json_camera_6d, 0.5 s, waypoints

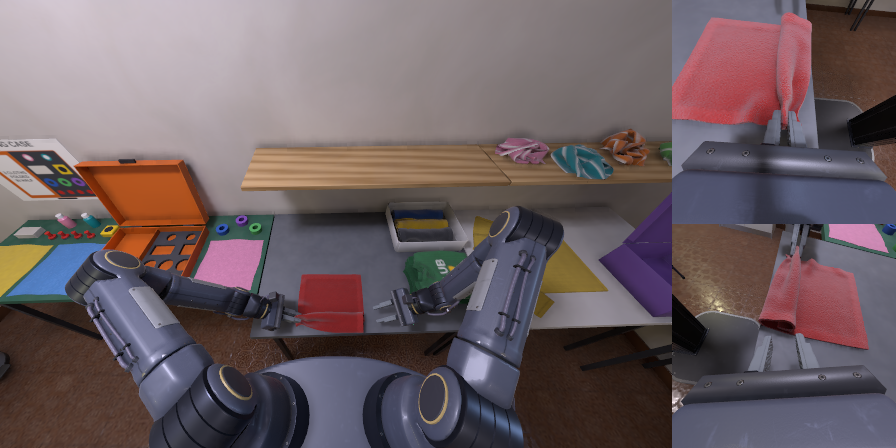R 149 313 780, -78 43 45, -19 -86 48, 33. L -139 336 803, 76 43 49, 0 74 -67, 9. Base. Head 0 48. Camera 844, 0 -67 -74
{"right": {"position": [0.149, 0.313, 0.780], "rotation": [-0.589, -0.288, -0.755, -0.193, -0.858, 0.477], "gripper": 0.033}, "left": {"position": [-0.139, 0.336, 0.803], "rotation": [0.655, -0.506, -0.561, 0.004, 0.745, -0.667], "gripper": 0.009}, "base": [0.000, 0.000, 0.000], "head": [0.002, 0.837]}

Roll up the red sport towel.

{"right": {"position": [0.152, 0.306, 0.774], "rotation": [-0.412, 0.201, -0.888, -0.482, -0.876, 0.025], "gripper": 0.041}, "left": {"position": [-0.140, 0.336, 0.804], "rotation": [0.660, -0.504, -0.557, 0.007, 0.746, -0.666], "gripper": 0.004}, "base": [0.000, 0.000, 0.000], "head": [0.005, 0.836]}
